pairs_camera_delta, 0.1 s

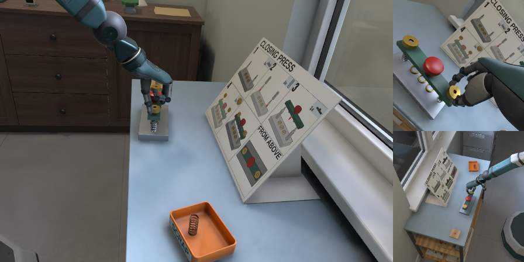R -111 -67 871, -10 85 51, 95 -6 29, 5, tips 1 32 125, 29 60 125, 6 44 70. Camera 502, 10 -85 -51

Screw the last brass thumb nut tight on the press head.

position x=+0 y=+0 z=+0 rotation rx=-0.2 ry=+0.0 rz=+0.1 grip=-5 thumb thumb_x=+10 thumb_y=+7 thumb_z=-1 index index_x=-7 index_y=-8 index_z=-4 middle middle_x=+0 middle_y=+0 middle_z=+0
